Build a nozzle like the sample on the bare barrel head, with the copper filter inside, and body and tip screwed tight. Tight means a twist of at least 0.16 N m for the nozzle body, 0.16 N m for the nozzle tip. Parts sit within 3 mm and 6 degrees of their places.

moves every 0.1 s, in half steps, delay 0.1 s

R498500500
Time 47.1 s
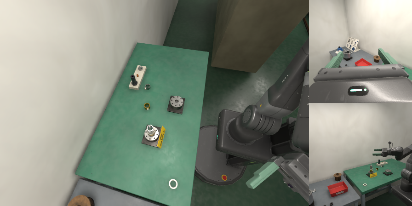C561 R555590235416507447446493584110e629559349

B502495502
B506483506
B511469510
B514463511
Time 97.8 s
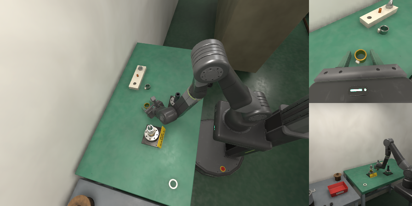C561 R476703358445558560574500568058e538583330

R502510500
hold
hold
R502498502500500500460
R502498502500500500460
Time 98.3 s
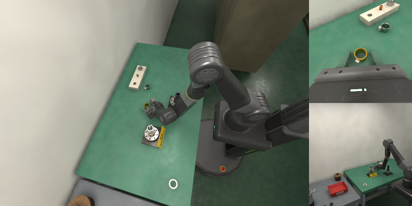C561 R476704358445558560574499568058e537584331

R502498500500500500460
R502498500500500500460
R502498500500500500490
R502498500500500500490
R502498500500500502490
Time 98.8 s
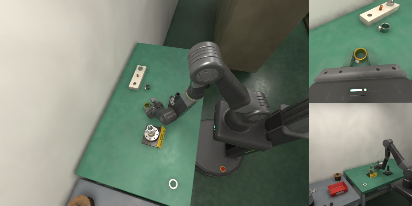C561 R476704358445559560574499568038e537584330

hold
hold
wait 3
R502486502498502500500
R502474502497506505500
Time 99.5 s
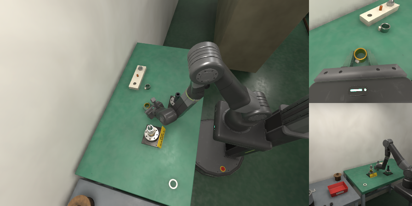C561 R476703358445558560574500567038e537584331

R504460501488520514500
R506454501478538524500
R509452503471550529500
R513456502467556532500
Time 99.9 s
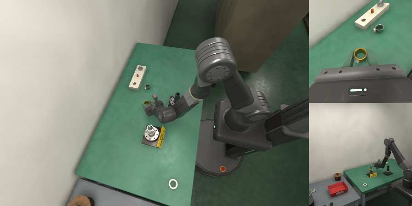C561 R477694358451560564586521546038e544578327

R514460502463560535500
R516460501463560535500
R518462501463558533500
R518464501461558533500
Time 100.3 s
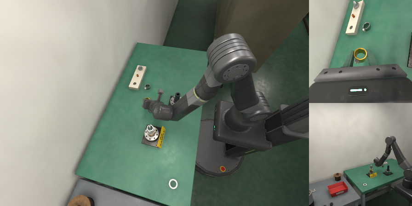C561 R479687358463566565588547503038e549573324

R520468501461560533500
R520468501461558531500
R522470498458558529500
R524470498458558529500
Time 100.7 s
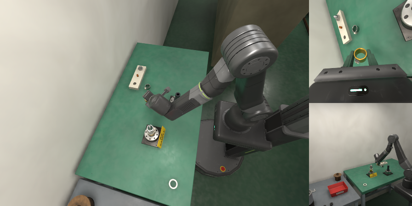C561 R483680358473577558565559452038e558568323

R526472498458560527500
R528474499458560527500
R528476499458560525500
R528478497457558524500
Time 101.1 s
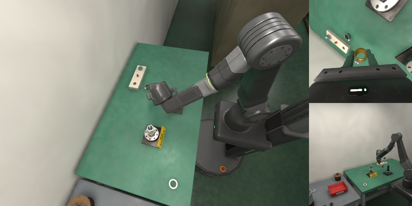C561 R489674358478589540516544411038e570561326

R530480497457560522500
R530480497457560520500
R530480497454560518500
R530482497454560518500
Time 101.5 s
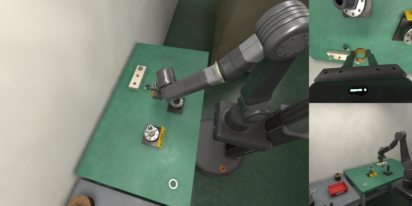C561 R495670357477595519469511406038e579557330

R530484497454560516500
R532486497454560514500
R532486497455560512500
R530486499455560510500
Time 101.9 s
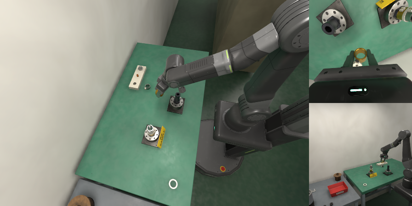C561 R502667356470595498431477431038e588555333

R530488499453560510500
R530488499453560510500
R530488499453560508500
R528486499453560508500
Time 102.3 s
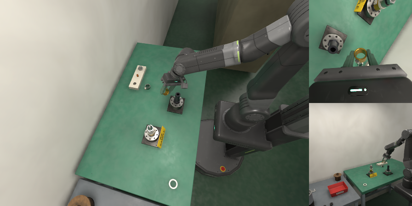C561 R508665356458589481413455481038e596553334

R529488501451560508500
R527488502450560506500
R527490504450558506500
R527490504450558506500
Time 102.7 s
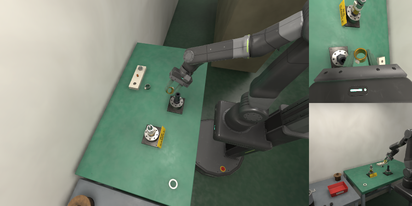C561 R513663357443577472419454537038e603552335

R529492503450558506500
R527494504450558506500
R527498505450556504500
R527502505450554504500
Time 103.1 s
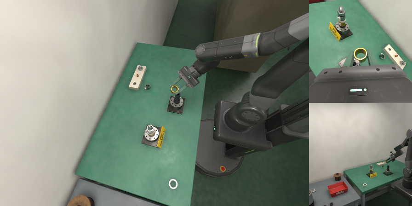C561 R519661358428564474448474581038e608552334

R525514506454548502500
R521526505461538499500
R513530504477522496500
R506526501
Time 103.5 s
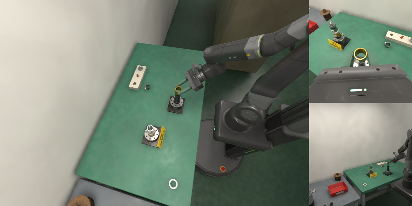C561 R524666359421558479473499596038e606552336

R502516500
hold
hold
hold
hold
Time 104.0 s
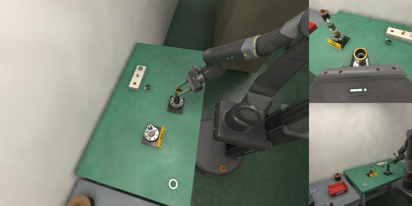C561 R524668359422558479474500596038e604552338

hold
hold
R498500498
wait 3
R500508500
R500516500
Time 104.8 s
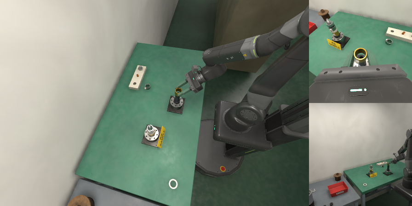C561 R523668359421558479474499596038e603552339

R498520500
R500522498
R500534498
R500548500
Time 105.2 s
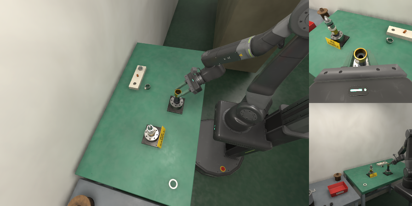C561 R523673359421558479474499596038e597554345

R500558500
R500558500
R500544500
R500528498
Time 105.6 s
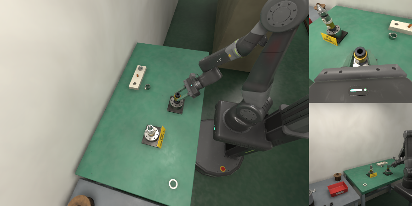C561 R523685359422558479474500596038e585559358

R500512498
hold
hold
R500502498502498498526
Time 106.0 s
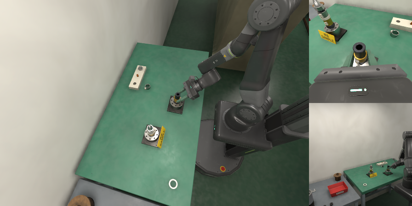C561 R523687359421558479474499596038e584560360

hold
hold
hold
hold
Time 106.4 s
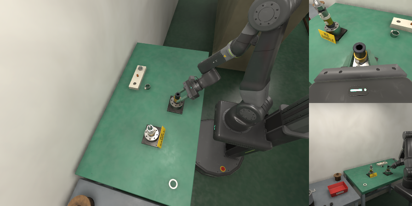C561 R523687359422559478473499596057e584560360

hold
hold
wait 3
R502486500
R502470500
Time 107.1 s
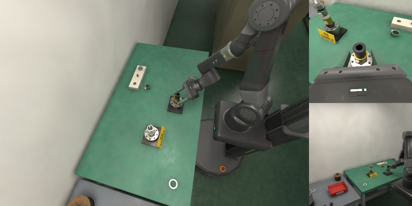C561 R523687359422559478473499596064e585560358

R502448498
R499430494
R498432478503496504500
R495444458505490507500
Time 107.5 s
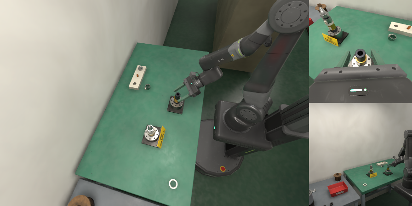C561 R523677359422559478473499596064e594555347

R491466426505482507500
R489482400503474506500
R489494388501470504500
R490500384500470502500
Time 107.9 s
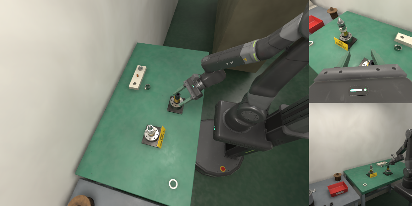C561 R521669341423556468459494591064e603552336

R490504382498468502500
R490508382498466500500
R490510384498466500500
R492510384498468500500
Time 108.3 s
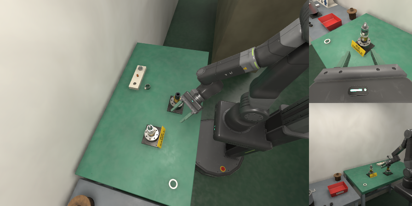C561 R519670316432555451439494579064e598553333

R493512386498468500500
R493514386500468500500
R491518386500470500500
R493520388498472500500
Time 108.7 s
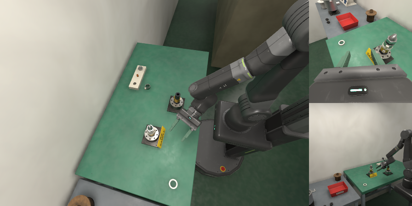C561 R517673291445555437422494563064e588555328

R491524390498472500500
R492528392500474500500
R492534392500478498500
R492540396500478498500
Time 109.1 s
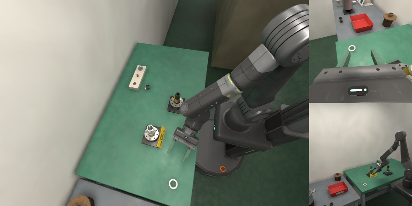C561 R516678267458555428412494547064e574560319

R494554404500482498500
R494566418501486496500
R496570442503490491500
R499568468505494491500
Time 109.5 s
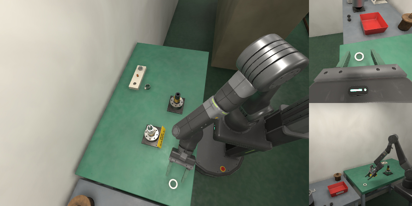C561 R514690248469557424407497536064e560569306

R500552490503498493500
R502532500
R502514502
hold
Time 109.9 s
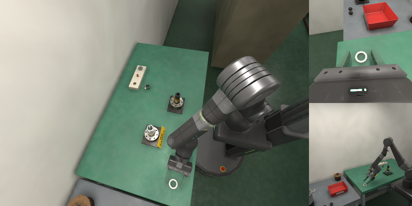C561 R514700245473560424406500534064e554574303

hold
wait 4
R503498504
hold
R503496504
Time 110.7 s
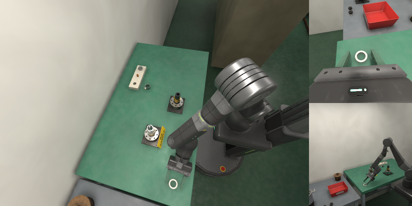C561 R514700245473560424406500534064e553574303

hold
R502498502
hold
R500504500
R500510498
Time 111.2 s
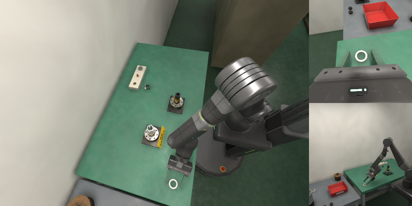C561 R514700245473560424406500534064e553575303

R499520494
R499524492500498500500
R499522494
R500514498
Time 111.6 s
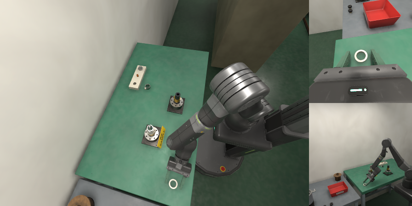C561 R513705244473560424406500533064e549579301

hold
hold
hold
R502498502500500500460
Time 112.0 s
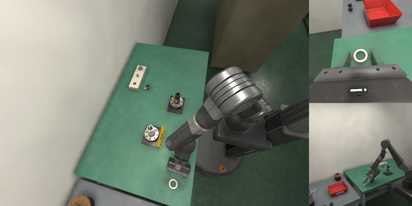C561 R513706243473560424406500533064e548579301

R502498502500500500460
R502498502500500500460
hold
R502498502500500500460
R502498502500500500490
R502498502498500502490
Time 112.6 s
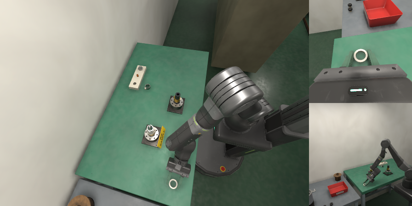C561 R513706243473560424406500533042e548579301

R502498502498500502490
R500498502500500500500
hold
hold
